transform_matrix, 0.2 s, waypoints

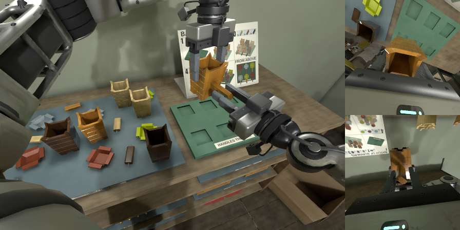R 464 66 1094, 53 85 -1, -84 52 -17, 34. L 505 125 1115, -7 -10 -99, 83 -55 0, 71. Base. Head 26 45. Camera 113 36 1339, 63 32 -71, 45 -90 0
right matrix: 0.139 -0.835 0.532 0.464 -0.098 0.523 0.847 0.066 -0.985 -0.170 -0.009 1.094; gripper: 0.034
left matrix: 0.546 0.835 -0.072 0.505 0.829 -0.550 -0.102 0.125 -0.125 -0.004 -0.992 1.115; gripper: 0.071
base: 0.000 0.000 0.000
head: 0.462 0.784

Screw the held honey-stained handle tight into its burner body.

right matrix: 0.544 -0.646 0.536 0.464 -0.358 0.399 0.844 0.065 -0.759 -0.651 -0.014 1.095; gripper: 0.000
left matrix: 0.546 0.835 -0.072 0.505 0.829 -0.550 -0.103 0.125 -0.125 -0.003 -0.992 1.115; gripper: 0.061
